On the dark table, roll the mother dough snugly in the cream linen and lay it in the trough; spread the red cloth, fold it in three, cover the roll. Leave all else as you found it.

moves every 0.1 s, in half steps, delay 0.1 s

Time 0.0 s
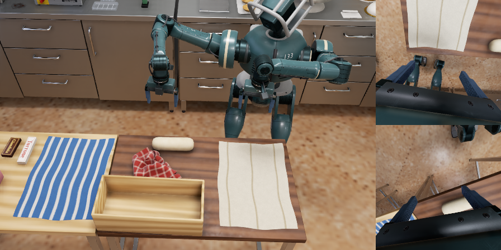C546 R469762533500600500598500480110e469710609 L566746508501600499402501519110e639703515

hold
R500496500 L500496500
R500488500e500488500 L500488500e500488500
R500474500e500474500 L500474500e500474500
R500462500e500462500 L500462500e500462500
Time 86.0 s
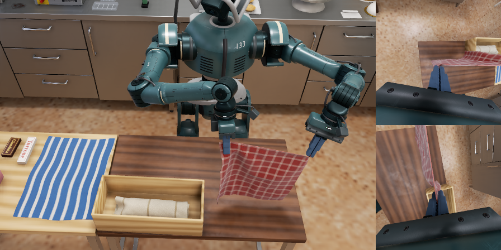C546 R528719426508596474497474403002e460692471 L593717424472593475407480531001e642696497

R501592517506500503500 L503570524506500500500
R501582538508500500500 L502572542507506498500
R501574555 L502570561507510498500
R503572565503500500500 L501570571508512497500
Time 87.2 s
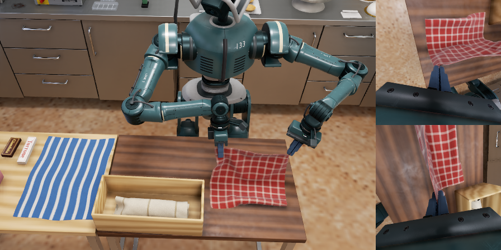C546 R529765462506597475497475403002e450719476 L594761464473596496411476538001e659710523

R503566568493500499500 L504572571508500500500
R503562568492500500500 L504572573506500500500
R502558566489500501500 L504568573503500500500
R502556564487500499500 L504566571
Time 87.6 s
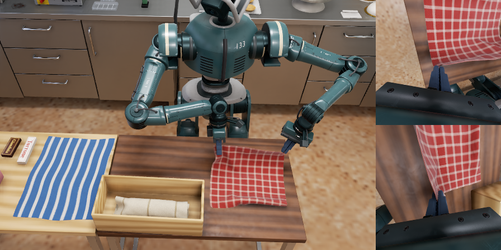C546 R529779477506595468497469405002e452728479 L595777480473596500411475537001e662711532

R502550561487500499500 L503560565
R501542555490500499500e525528509 L503552559
R502534548492500500500e530510497 L501542552
R501526541494500500510e529498491 L502534545500500500511
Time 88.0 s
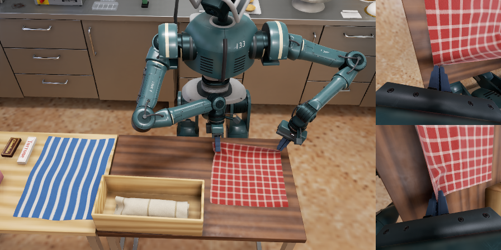C546 R530788489506592461497461408002e457734480 L595788493472596500411474537001e663711540

R498514526501500501500 L501520528
R499506513510500501517 L502508515501500499515
R501502511516500501500 L500500508
R499502516520500499500 L499498510
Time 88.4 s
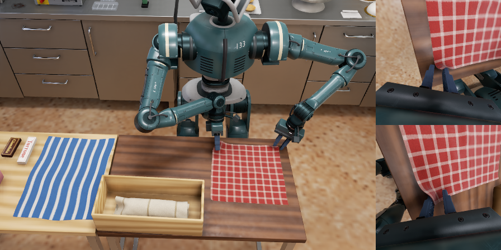C546 R530790493506594465497465406022e459734480 L596791497473596501411475537022e664710542

R501502523525500499500 L499496513
R500502530533500500504 L501492514500500500503
R502498534535500500500 L501488514
R502494537534500498505 L502484513500498500506
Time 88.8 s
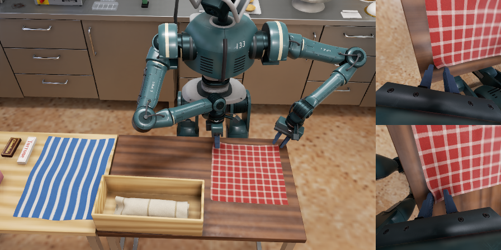C546 R530790499507599487496487401026e455734481 L596789500473596500411475537025e664708544

R502486531524498495500 L500478508506484500500
R501478523514498491505 L500472506510464498505
R499474513507500490500 L499474501515444498500
R499474501502500491504 L500480500521428498503
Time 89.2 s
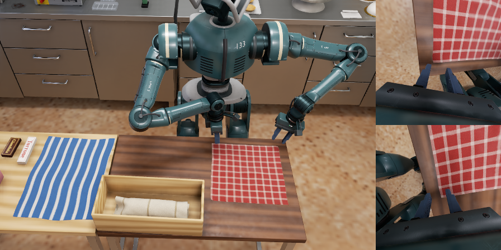C546 R530786504512599499497500400036e452734482 L596784501474597500404474512036e665706546

R500478494 L501486496524416497500
R501482493 L501492496525408499503
R500488494 L500496497524406500500
R500490494 L500496497525406499500
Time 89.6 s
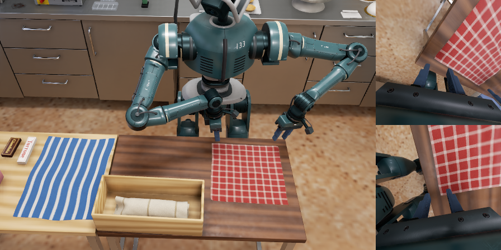C546 R530782503514599500497500400040e450732481 L596782501474597501418479447042e665705546

L499498499525404499500
R500496497500500500503 L499500499525406499500
R500498500 L500500500525406499500
L500500500524412500500
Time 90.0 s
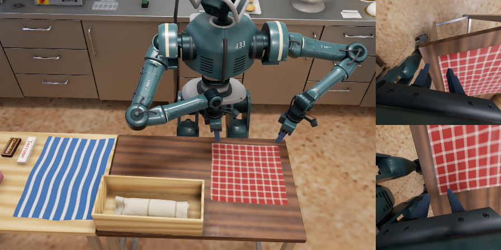C546 R530781502514599500497500400043e450731481 L596781500475597501472494404042e665706545

L500500500516444501500
L500500500506480500500
hold
hold
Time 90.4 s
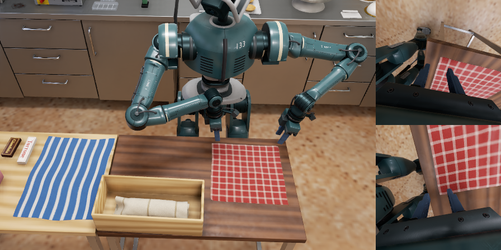C546 R530781502514599500497500400043e450731481 L596781500475597501497500400042e665706546

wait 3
R500498500 L499502501
hold
L500500500
hold
hold
R508512494500502500500 L483512492e496514478
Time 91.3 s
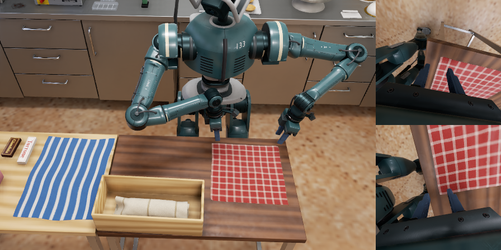C546 R530781502514599500497500400043e450731481 L596781501474597501497500400042e665706546

R515526489499504501500 L467526486497504500500e488530457
R518532486497506500500 L462532482497506500500
R516532488 L468532485
R511536494 L478534491500502500500
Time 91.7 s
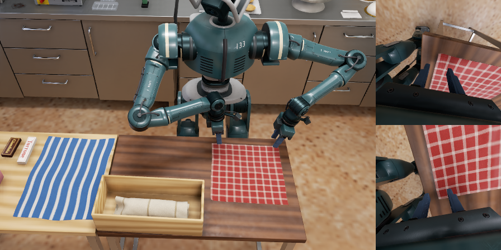C546 R533786500514599498494499400043e453734481 L589787498474597501494499400042e662713537

R506536497500502500500 L491534495
R501522499 L497522500
R500508500 L500508500
hold
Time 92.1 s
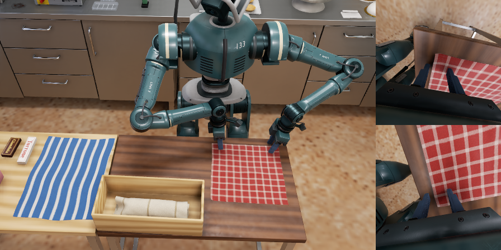C546 R534792500514599498493499400043e453736483 L587792497475597501493499400042e661716535

R500500500
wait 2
R500502500 L500500500
R500504500 L497504500
R500506500 L497506500
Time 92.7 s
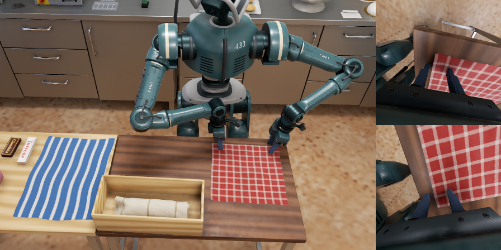C546 R534793500514599498493499400043e453736483 L587793497474597501493499400042e661716535

R501506499 L499506501
R501506499 L499506501
R503506500
R500504500500500500460 L500506500501500501460
